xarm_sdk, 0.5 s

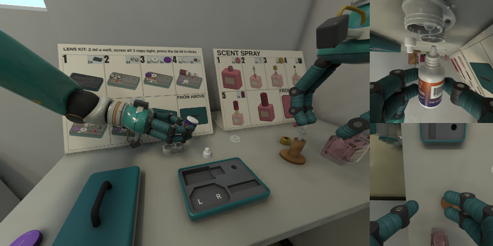R 313 -289 131, -1 0 -100, 100 6 -1, 32, tips 0 -25 145, 12 24 147, -12 24 147. L 467 -95 66, -13 -95 -27, 99 -14 0, 26, tips 0 21 145, 12 -21 146, -12 -22 147. Base. Head -14 26. Camera 194 -23 216, 87 -22 -44, -25 -97 0
right.set_servo_cartesian([313.2, -288.5, 130.6, -179.7, -0.1, 93.2])
right.set_gripper_position(216)
right.move_thumb(0.0, -25.1, 145.5)
right.move_index(11.5, 24.0, 146.7)
right.move_middle(-11.5, 24.0, 146.7)
left.set_servo_cartesian([467.2, -95.0, 66.4, -180.0, 74.1, 82.1])
left.set_gripper_position(173)
left.move_thumb(0.0, 21.3, 144.9)
left.move_index(11.5, -21.2, 146.4)
left.move_middle(-11.5, -21.6, 146.6)
base.move(0.0, 0.0, 0.0)
head.move(-14.2, 25.8)

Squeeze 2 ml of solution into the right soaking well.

right.set_gripper_position(217)
right.move_thumb(0.0, -25.9, 145.5)
right.move_index(11.5, 24.1, 146.7)
right.move_middle(-11.5, 23.7, 146.5)
left.set_gripper_position(75)
left.move_thumb(0.0, 9.3, 140.6)
left.move_index(11.5, -11.9, 143.4)
left.move_middle(-11.5, -12.3, 144.1)
head.move(-14.3, 25.7)
